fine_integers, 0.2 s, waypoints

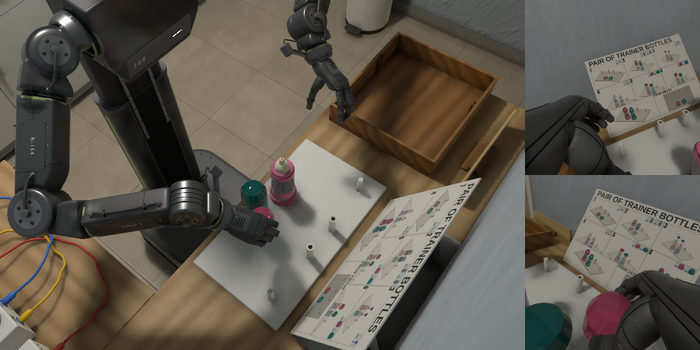R 526 -134 159, -10 42 -90, 97 25 0, 46, tips 15 11 104, 17 70 105, 3 70 105, -10 65 102, -23 65 92. L 484 151 220, 16 -46 -87, -99 -7 -14, 74, tips 13 4 104, 18 -82 105, 3 -82 105, -11 -82 102, -24 -83 89. Base. Camera 863 -430 1074, -38 36 -85, 76 65 -6
52641,-13353,15947,-16976,-21858,-3892,4618,1496,1129,10449,1659,7008,10526,280,7007,10524,-1044,6484,10219,-2344,6521,9158,48389,15125,21999,20370,-19775,6568,7386,1301,413,10426,1776,-8218,10540,321,-8248,10515,-1069,-8238,10198,-2358,-8270,8860,0,0,0

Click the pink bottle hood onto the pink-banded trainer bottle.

52264,-12390,21587,-16920,-21852,-3870,3125,1588,5445,8673,1673,4249,9867,382,5330,10117,-976,5900,10120,-2338,6507,9159,48387,15144,22007,20347,-19789,6578,7397,1290,391,10419,1791,-8219,10529,326,-8229,10516,-1065,-8257,10196,-2348,-8271,8868,-2,-6,2
